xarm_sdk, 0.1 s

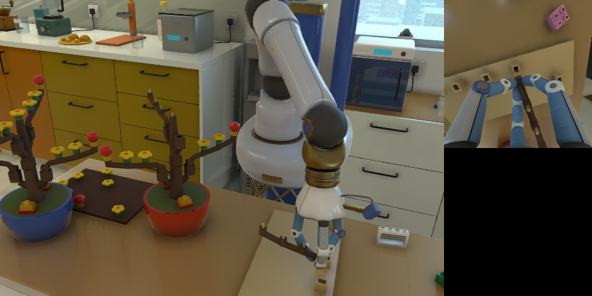R 570 225 81, 13 9 -99, 75 -66 4, 9, tips 0 -11 144, 14 8 146, -9 4 143. Base. Camera 1198 289 585, -84 -35 -42, -39 92 1
arm.set_servo_cartesian([570.3, 225.2, 80.9, 177.5, -8.9, 48.7])
arm.set_gripper_position(53)
arm.move_thumb(0.0, -11.3, 143.5)
arm.move_index(14.1, 7.8, 145.6)
arm.move_middle(-8.9, 4.4, 143.2)
base.move(0.0, 0.0, 0.0)

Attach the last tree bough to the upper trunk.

arm.set_servo_cartesian([569.5, 201.1, 97.1, 177.1, -8.0, 55.9])
arm.set_gripper_position(0)
arm.move_thumb(1.0, 0.7, 137.5)
arm.move_index(-9.0, -7.6, 129.1)
arm.move_middle(6.9, -0.8, 134.2)
base.move(0.1, 0.1, 0.0)
